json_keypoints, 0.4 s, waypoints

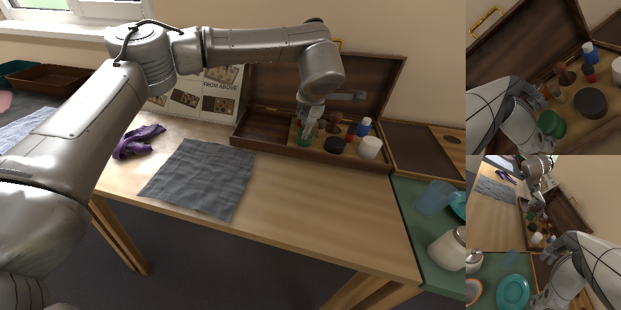R 539 -437 224, 0 0 -100, 62 79 0, 67, tips 12 9 134, 26 92 136, 7 93 135, -11 44 71. L 691 -34 77, 1 1 -100, -100 0 -1, 57, tips 13 -15 134, 26 -87 135, 7 -88 135, -11 -44 71. Base. Head 17 41. Camera 136 22 431, 71 22 -66, 29 -96 0
{"right": {"points": [539.0, -437.1, 344.0, 512.3, -471.3, 224.0, 565.9, -402.9, 224.1], "thumb": [11.8, 9.3, 134.1], "index": [26.0, 92.1, 135.5], "middle": [7.0, 92.7, 135.5], "ring": [-10.7, 43.6, 71.2]}, "left": {"points": [690.0, -34.5, 196.6, 652.4, -33.4, 76.4, 729.0, -33.6, 76.8], "thumb": [12.7, -14.7, 133.8], "index": [25.6, -87.4, 135.1], "middle": [6.9, -87.6, 135.3], "ring": [-10.6, -43.6, 71.3]}, "base": [0.0, 0.0, 0.000], "head": [0.299, 0.722]}

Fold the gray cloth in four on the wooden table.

{"right": {"points": [538.5, -436.4, 344.4, 512.1, -471.1, 224.4, 565.6, -402.0, 224.5], "thumb": [11.5, 8.8, 134.2], "index": [26.0, 92.3, 135.5], "middle": [6.9, 92.8, 135.5], "ring": [-10.7, 43.2, 70.6]}, "left": {"points": [682.6, -25.1, 245.7, 645.0, -24.0, 125.5, 721.6, -24.1, 125.9], "thumb": [12.6, -14.8, 133.8], "index": [25.5, -87.4, 135.1], "middle": [6.9, -87.7, 135.2], "ring": [-10.6, -43.6, 71.5]}, "base": [-0.4, -0.3, -0.001]}
